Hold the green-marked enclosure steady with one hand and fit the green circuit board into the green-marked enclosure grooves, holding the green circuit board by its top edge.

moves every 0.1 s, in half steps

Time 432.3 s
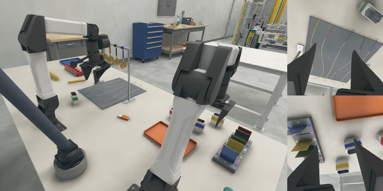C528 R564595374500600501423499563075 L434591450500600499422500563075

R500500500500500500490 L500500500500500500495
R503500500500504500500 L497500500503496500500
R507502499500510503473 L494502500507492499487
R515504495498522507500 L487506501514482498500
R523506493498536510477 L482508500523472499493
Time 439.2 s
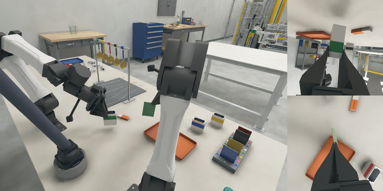C528 R510587393448585503498495600001 L466607397577563511491493599024

R408498503500478506500 L511496491500508497500
R432500501500488503500
R456502501498494501500
R477500501
R490498501
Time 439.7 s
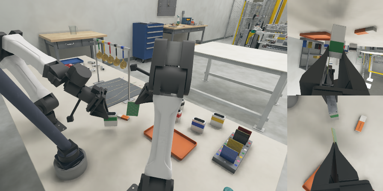C528 R495587394447585497487496599001 L467607397577563509494493600024

R496498501501500502500
hold
hold
R490498501 L509500498
R482498500 L510508499499500498500
R467498499 L508522501497500500500
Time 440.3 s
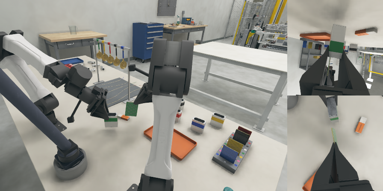C528 R493588394447585497487496599001 L467609397577564509494493600024

R456496498500500503500 L508530501496502501500
R448496498 L508532501
R449496499498498501500 L508528501496500498500
R457498500 L507520499
R469496498 L507512499
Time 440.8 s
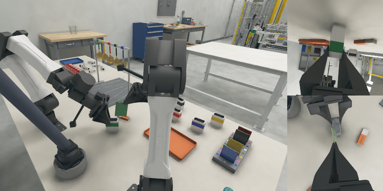C528 R483588393446584495486496599001 L468616397576565508494495600024

R483496499
R492496499 L500504500
hold
hold
R489502502499502508500
R480506504499504514500
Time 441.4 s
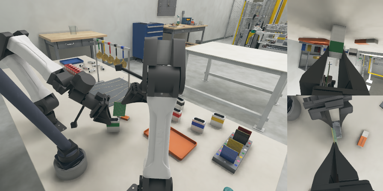C528 R481588393445584495486497599001 L469616397577564508494496600024

R471508504499504520500
R464510502497504518500
R467510502498502513500
R474510501498502507500
R487512501
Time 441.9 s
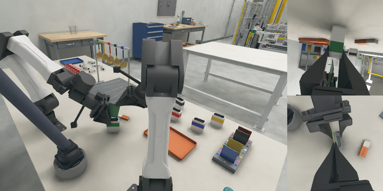C528 R475590393437577495488496599001 L469616397577564508494496600024

R494514500
R500514500
R504512502
R508508501
R513504499
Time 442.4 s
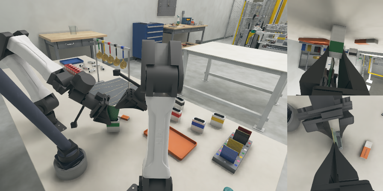C528 R475593393437577495489497599001 L469616397577564508494496600024

R513502499
R510500496
hold
R506504495
R506504492500500497500
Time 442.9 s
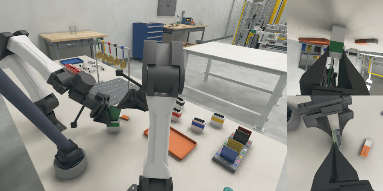C528 R477593393435576496489496599001 L469616397577563507494496600024

R505504490500500494500
R505504490501498492500
R503504492
R503504492499500493500
R503504492499500493500
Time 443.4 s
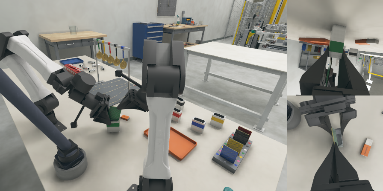C528 R477593392437577496488495599001 L469616397577563507494496600024

R503504497498500491500
R501504504498500491500
hold
hold
hold
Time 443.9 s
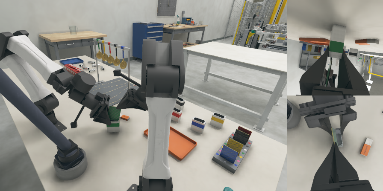C528 R476593392439579496488496599001 L469616397577563507494496600024

R508512503500502482500
R511518506499502469500
R514520507501502462500
R515518505502504466500
R517518504503504470500
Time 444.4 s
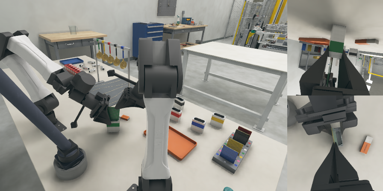C528 R475593393450586496489498599001 L469616397577563507494496600024

R520518504503506476500
R520518504501506480500
R521518506500508482500
hold
R521518506501508483500
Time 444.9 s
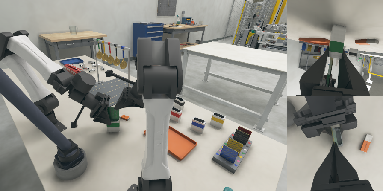C528 R475594393452588497491498600001 L469616397577563507494496600024

R521518506503510482500
R518518506501510480500
R510518505499504480500
R501516504499498480500
R501514504500498484500
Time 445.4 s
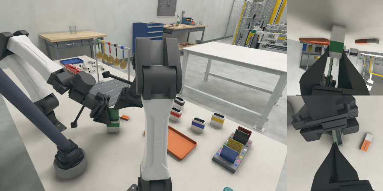C528 R474595392458591498490498599001 L469616397577563507495496600024

hold
R508508503
R508508503
hold
R505508503
R504508502
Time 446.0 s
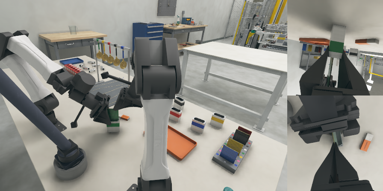C528 R473595392459591498490498600001 L469616397577563507495496600024

R501514502502500493500
R500520500
R501526502
R501530502502502496500
R501526502
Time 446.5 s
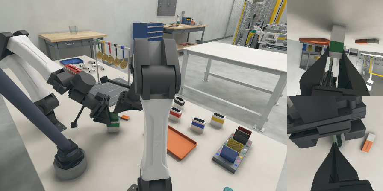C528 R473600392461592498490498599001 L469616397577563507495496600024

R503518503
hold
hold
hold
R504508502500500500500
R504512502500500503500
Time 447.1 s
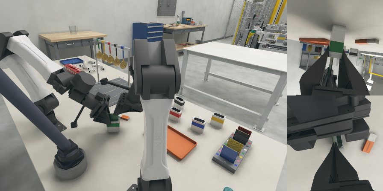C528 R473602392460592498490498599001 L469616397577563507495496600024

R501518502500500506500
R501522502500500506500
R500524500500500506500
R500524500
R500522500
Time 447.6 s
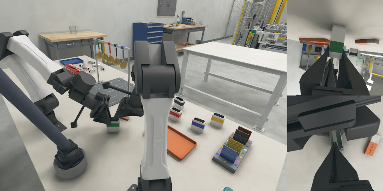C528 R473606392457590498491498600001 L469616397577563507495496600024

R501520502
R501514502
R501514502
hold
hold
R504510502
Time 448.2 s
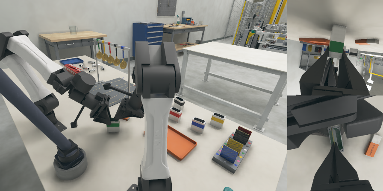C528 R473607392455589498491498600001 L469616397577563507495496600024

R504506502500500497513
hold
hold
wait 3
R504498502 L497502500
R508492503500500500503 L499500498500500500500
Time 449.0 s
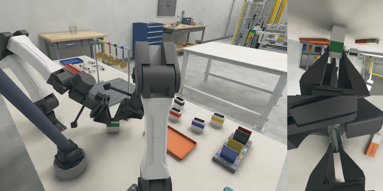C528 R473607392456590498491498600014 L469616397577563507495496600024

R515478502500500503503 L500500500
R525464502500500503505
R544450502500500503500 L498494501
R559444504501500504506 L497488503500498500500
R569442503 L495478510500492500500
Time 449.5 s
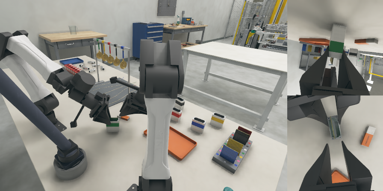C528 R481599393454589498492498600027 L469615397577564507495495600024

R569446503 L490470519502482499500
R558458503 L479468537502468499500
R540472503 L469472553502456499500
R520484501 L459478562502446499500
R508494501500498500503 L453480568503440497500
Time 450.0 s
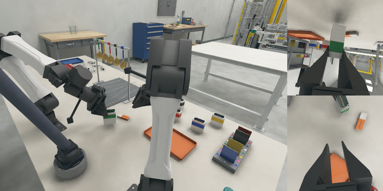C528 R493590394453588498492497600027 L463609406572564527469494595024

L448484569503438497500
L446484568503436497500
L441486567502436499500
L439488564502436499500
L436490561502436499500
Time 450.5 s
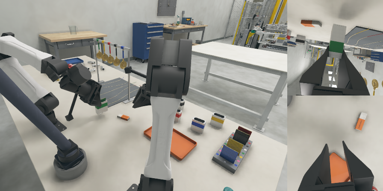C528 R493590394453588498491497600030 L450606422551562560428493569024

L434490558503436500500
L432492556503436500500
L432494553503436500500
L431496552503436500500
L430496548503436500500
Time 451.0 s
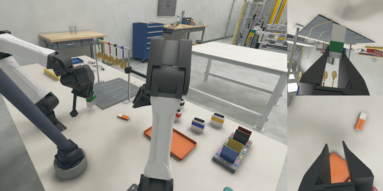C528 R493590394453588498491497600030 L435605434514562577404491525024

L430496545503438500500
L430498542503438500500
L429500540504438502500
L429500538504438502500
L435500532504442502500
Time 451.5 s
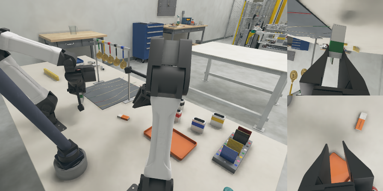C528 R493590394453588498491497600030 L419605444474561575404490475024

L441500527504448502500
L456500522504462502500
L470500518503474500500
L486498512
hold
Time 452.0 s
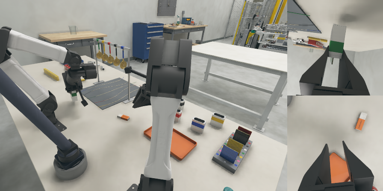C528 R493590394453588498491497600030 L409606448453560565415490448024

hold
L501498504503500500500
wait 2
L501502504
L501508504
L500520503
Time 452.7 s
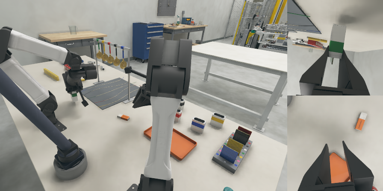C528 R493590394453588498491497600030 L409607448453560565415490447024

L498526501
L498528501
L498524501
L500518503504500502500
L500510503504500502524
